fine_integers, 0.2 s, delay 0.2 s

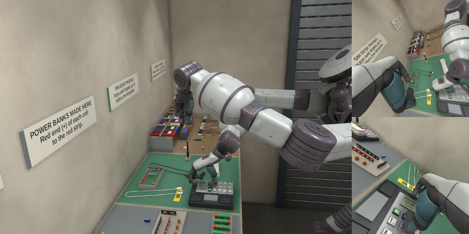R 744 160 41, 4 3 -100, 100 3 4, 32, tips 24 20 133, 24 92 135, 9 54 92. L 799 248 383, 0 0 -100, -50 87 0, 10, tips 24 -37 133, 26 -80 136, 9 -55 93. Base. Camera 599 1330 773, 20 -93 -31, -98 -20 -4
74412,16038,4108,21776,22466,780,3226,2357,2039,13335,2443,9221,13512,852,5389,9244,79924,24757,38335,-8104,30342,15,1004,2382,-3672,13330,2592,-7965,13555,871,-5465,9255,0,0,0

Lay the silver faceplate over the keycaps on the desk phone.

74478,16088,6415,21759,22455,805,2919,2345,2393,13311,2416,9225,13503,800,5394,9316,79945,24758,38327,-8104,30343,17,999,2391,-3679,13330,2557,-7959,13544,871,-5446,9244,12,11,4
